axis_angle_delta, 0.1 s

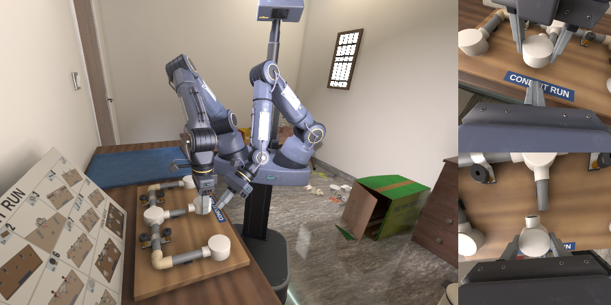R 487 -158 64, 1 0 -100, -84 -55 -1, 59. L 435 -112 35, 54 -51 -67, -67 -74 2, 0. Base. Camera 1032 40 478, -91 -19 -36, -22 97 4

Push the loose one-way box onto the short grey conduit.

right position: -1.6 -1.0 -0.1; rotation: 0.05 0.14 0.99 0.9; gripper: 4.9
left position: -0.2 0.4 -1.6; rotation: 0.75 0.66 0.08 2.5
base: 0.0 0.0 0.0
